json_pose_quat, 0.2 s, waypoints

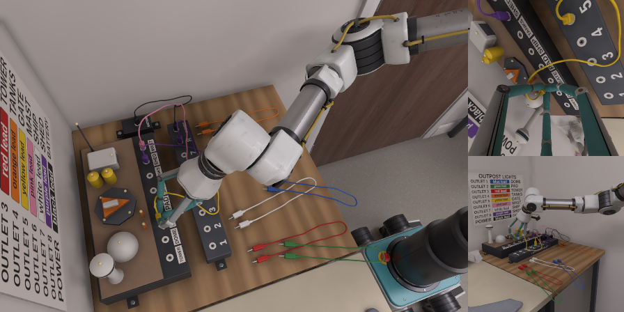R 785 -251 92, 54 -3 -84, -36 89 -27, 3, tips 0 -10 198, 1 1 197, -9 7 199. Base. Camera 756 39 802, -20 -47 -86, -95 32 5
{"arm": {"position": [0.785, -0.251, 0.092], "rotation": [0.272, -0.218, 0.934, -0.079], "gripper": 0.003, "thumb": [0.000, -0.010, 0.198], "index": [0.001, 0.001, 0.197], "middle": [-0.009, 0.007, 0.199]}, "base": [0.000, 0.000, 0.000]}

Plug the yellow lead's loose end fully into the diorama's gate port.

{"arm": {"position": [0.783, -0.250, 0.088], "rotation": [0.263, -0.217, 0.938, -0.069], "gripper": 0.000, "thumb": [0.000, -0.003, 0.196], "index": [-0.005, -0.003, 0.195], "middle": [0.001, -0.001, 0.195]}}
